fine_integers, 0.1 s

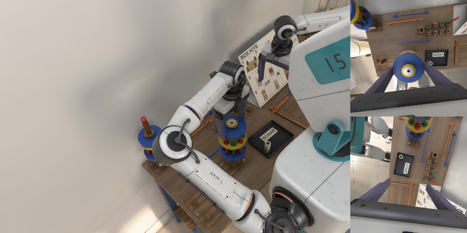R 410 -218 1034, 0 1 -100, 100 8 0, 124. L 389 39 1023, 0 0 -100, 11 -99 0, 105. Base. Camera -44 459 1806, 60 -28 -75, -59 -79 -17
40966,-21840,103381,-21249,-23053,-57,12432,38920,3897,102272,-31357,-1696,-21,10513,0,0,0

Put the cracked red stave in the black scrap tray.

40243,-18839,103481,-21148,-23146,-56,8432,38943,6543,104472,-31352,-1690,-9,9526,-20,3,0
